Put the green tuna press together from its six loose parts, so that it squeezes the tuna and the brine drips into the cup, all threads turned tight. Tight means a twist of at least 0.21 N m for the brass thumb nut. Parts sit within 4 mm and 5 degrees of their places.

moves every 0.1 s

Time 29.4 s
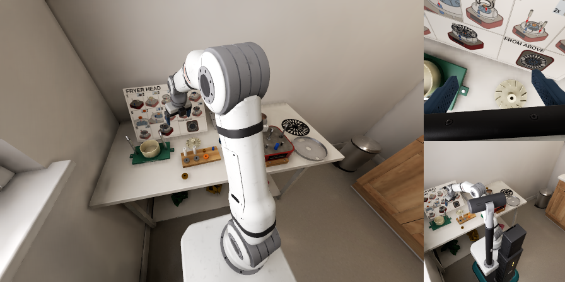C546 R460611401480594529582499558104e510521308 E486546

R565504520501520500500
R566505519501520500500
R567505518500520499500
R566505519500519499500
R566504519501519500500
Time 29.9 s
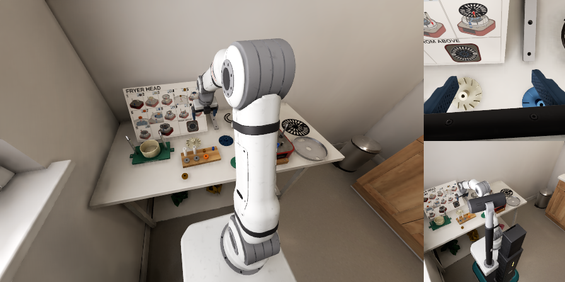C546 R494614411491593535596499526104e519519309 E486546

R566504519501520500500
R566504518501520499500
R566505518500520499500
R567505518500519500500
R567505519501519500500
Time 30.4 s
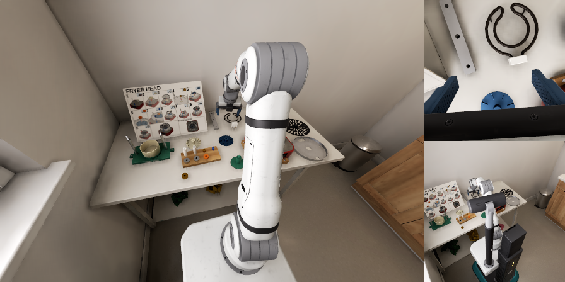C546 R528616420503593536600500492104e528521314 E486546

R566505518501519499500
R566505518501520499500
R566505518500519500500
R566506519500517500500
R562509519501516499500
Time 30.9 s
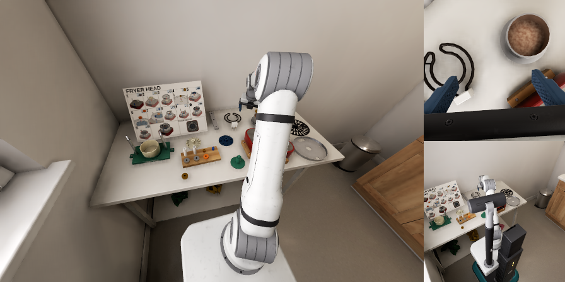C546 R561619430514593534592500460104e538527325 E486546

R556513518501517499500
R541515514501517499500
R525516510501514500500
R510510505501508499500
R503504501500503499500
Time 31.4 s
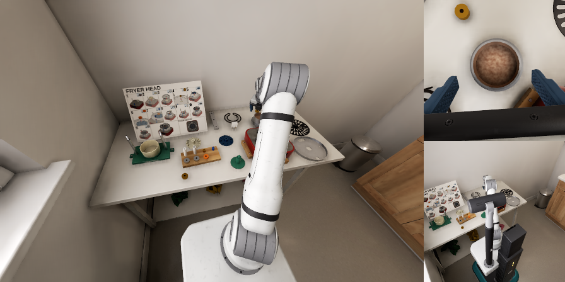C546 R577625435522592531581500441104e544535334 E486546

hold
hold
R504508504
R508516507
R509523508
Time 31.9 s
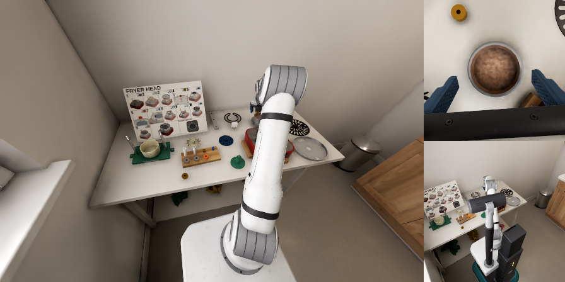C546 R579630437523593530581500441104e545537336 E486546

R507522507
R506520506
R505517506
R503510504
hold
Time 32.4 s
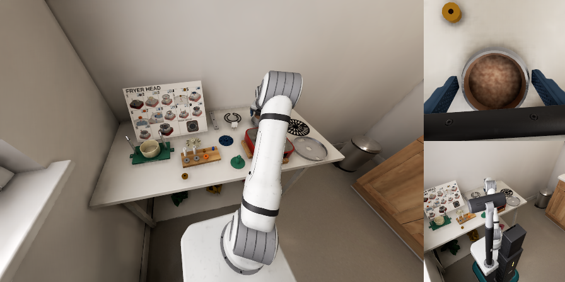C546 R581638439523593530581500441104e547542341 E486546

hold
R500499499500500500470
hold
hold
hold
R500500500
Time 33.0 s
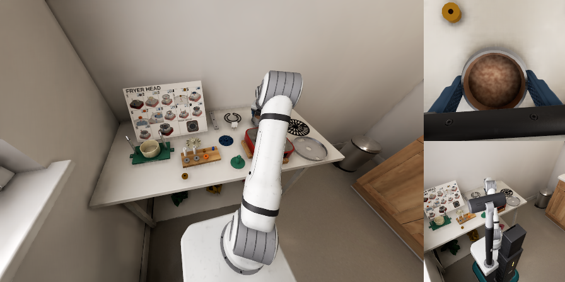C546 R581638439523593531581500441084e547542341 E486546

hold
hold
hold
R499487500500498501500
R497473499500496501500
R486457494501490500500
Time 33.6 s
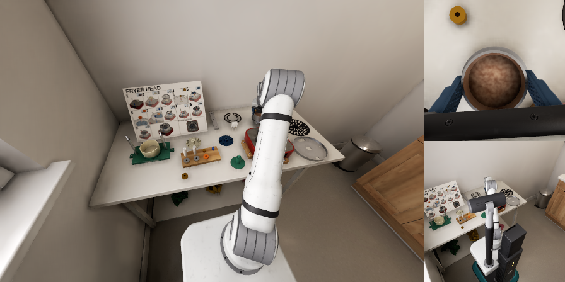C546 R580631439521593531583500444084e547540339 E486546

R471453487500485500500
R454460480500482500500
R443473475500482500500
R437483472500483500500
R436485471500483500500
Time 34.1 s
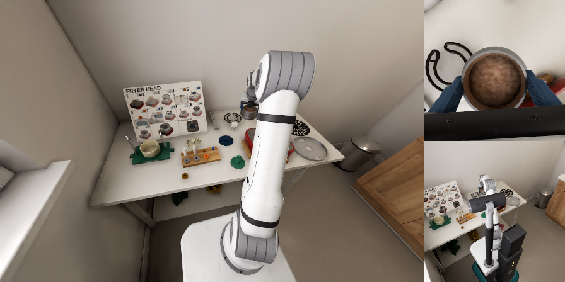C546 R554616427511592537596500472084e538526323 E486546

R436485470500483500500
R435485470500483500500
R435485471500483501500
R435486471499483501500
R436486470499483500500
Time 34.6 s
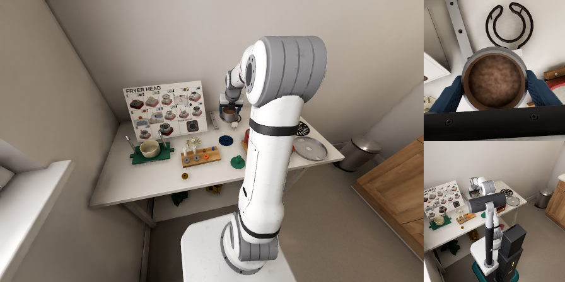C546 R522609412500593538600500501084e528518307 E486546

R435485470500484500500
R435485470500484501500
R435485470500483501500
R435486470500483500500
R435486470500483500500
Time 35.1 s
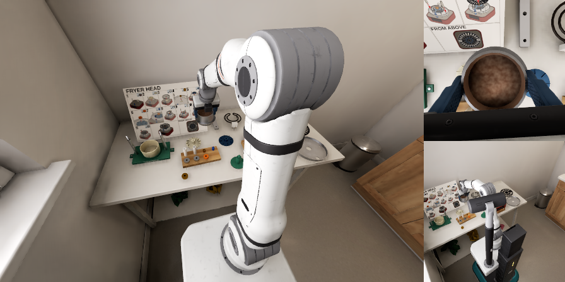C546 R489601397489592537595499530084e523514294 E486546

R435486470500483501500
R436485470499483501500
R436485470499483501500
R435485470500483500500
R435485470500483500500
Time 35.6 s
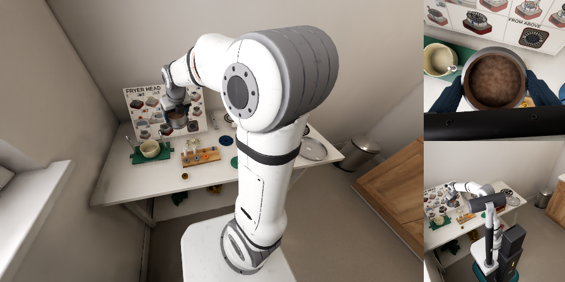C546 R457594381479593532582499557084e519513289 E486546

R435486469500483501500
R435490469500482501500
R437496470500481501500
R445511474500481500500
R456527479500480501500
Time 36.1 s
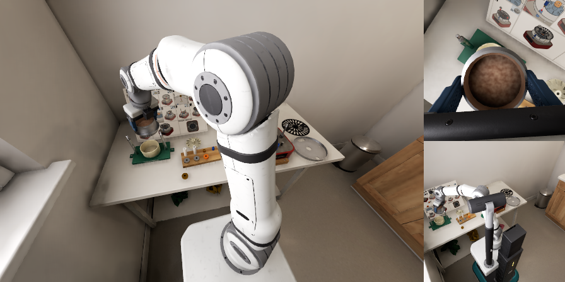C546 R427594367470593523560499580084e510515291 E486546

R471544486500480501500
R483554491499482500500
R493549496500487500500
R498536499500491500500
R501518499
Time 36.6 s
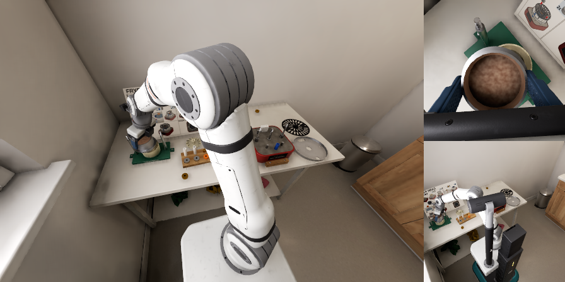C546 R421616363465593515538500592084e501519298 E486546

hold
hold
hold
R498501510
R496505520
